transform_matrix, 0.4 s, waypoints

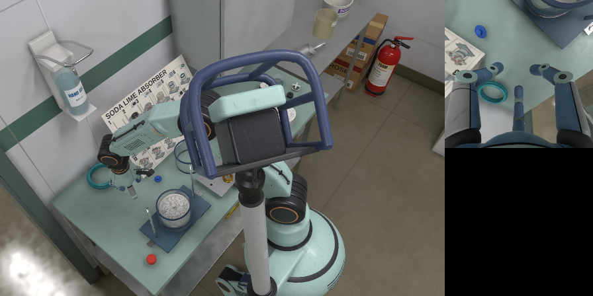R 450 205 114, 3 -7 -100, -11 99 -7, 49, tips 0 -38 147, 26 15 147, -25 15 147. Base. Camera -225 551 1283, 37 -47 -80, -78 -62 0
matrix: -0.993 -0.114 0.026 0.450 -0.115 0.991 -0.072 0.205 -0.018 -0.074 -0.997 0.114; gripper: 0.049; thumb: 0.000 -0.038 0.147; index: 0.026 0.015 0.147; middle: -0.025 0.015 0.147
base: 0.000 0.000 0.000

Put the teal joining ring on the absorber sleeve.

matrix: -0.917 -0.394 0.055 0.537 -0.398 0.912 -0.103 0.235 -0.010 -0.117 -0.993 0.084; gripper: 0.034; thumb: 0.000 -0.028 0.145; index: 0.021 0.013 0.146; middle: -0.022 0.013 0.146
